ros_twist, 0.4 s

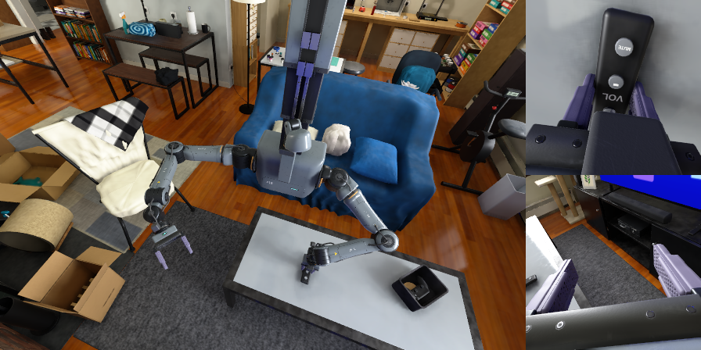R 587 -315 405, 55 78 -31, 82 -57 0, 94. L 308 243 19, 0 0 -100, -6 -100 0, 44. Base. Camera 851 68 1310, -66 -16 -74, -29 96 5

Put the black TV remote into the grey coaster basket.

right_twist: {linear: {x: 0.000, y: 0.000, z: 0.000}, angular: {x: 0.00, y: 0.00, z: 0.00}}
right_gripper: {position: 0.094}
left_twist: {linear: {x: -0.011, y: 0.085, z: 0.094}, angular: {x: 0.00, y: 0.00, z: -0.15}}
left_gripper: {position: 0.034}
cmd_vel: {linear: {x: 0.000, y: 0.000}, angular: {z: 0.000}}
